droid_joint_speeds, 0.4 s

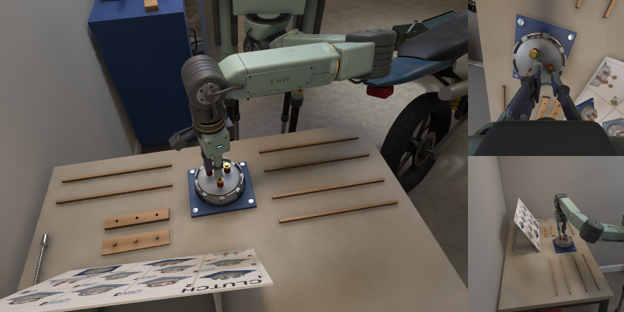R joints -43 111 77 109 66 95 -6, 651 -119 119, -1 0 -100, 89 46 -1, 19. Torso joints 618. Base. Camera 1059 -29 661, -63 -7 -77, -7 100 -4

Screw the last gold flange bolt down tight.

[-0.01, -0.08, 0.00, -0.01, 0.09, 0.04, -0.70, 0.84, 0.000, 0.000, 0.000, 0.000]
